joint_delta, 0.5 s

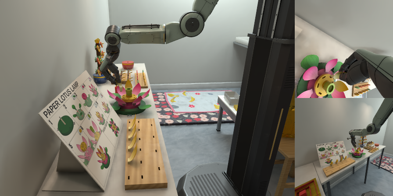R joints 16 23 66 -28 -77 17, 581 -239 157, -47 -15 -87, 73 -62 -29, 0, tips 19 49 148, 30 64 150, 8 65 149, -14 51 67. Torso joints 834. Base. Camera 638 878 517, -18 -91 -38, -98 19 0

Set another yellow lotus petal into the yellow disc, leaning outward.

R500491460462566450500t502507498i499495498m500497499r500500500 B500500500
